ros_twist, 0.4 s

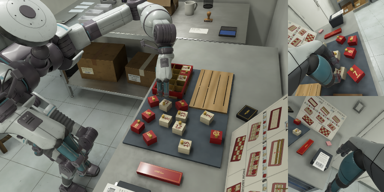R 590 -416 284, -1 0 -100, 100 0 -1, 119, tips 21 -14 152, 30 130 154, 6 130 155. L 685 119 93, -1 2 -100, -35 94 2, 15, tips 21 -40 153, 33 -75 154, 9 -75 154. Base. Camera 957 -644 765, -33 69 -65, 93 36 -9

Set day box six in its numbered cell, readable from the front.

right_twist: {linear: {x: 0.000, y: 0.000, z: 0.000}, angular: {x: 0.00, y: 0.00, z: 0.00}}
right_gripper: {position: 0.119}
right_thumb: {thumb_x: 0.000, thumb_y: 0.000, thumb_z: 0.000}
right_index: {index_x: 0.000, index_y: 0.000, index_z: 0.000}
right_middle: {middle_x: 0.000, middle_y: 0.000, middle_z: 0.000}
left_twist: {linear: {x: -0.059, y: -0.209, z: -0.020}, angular: {x: -0.01, y: 0.00, z: 0.00}}
left_gripper: {position: 0.015}
left_thumb: {thumb_x: 0.000, thumb_y: 0.000, thumb_z: 0.000}
left_index: {index_x: 0.000, index_y: 0.000, index_z: 0.000}
left_middle: {middle_x: 0.000, middle_y: 0.000, middle_z: 0.000}
cmd_vel: {linear: {x: 0.000, y: 0.000}, angular: {z: 0.000}}
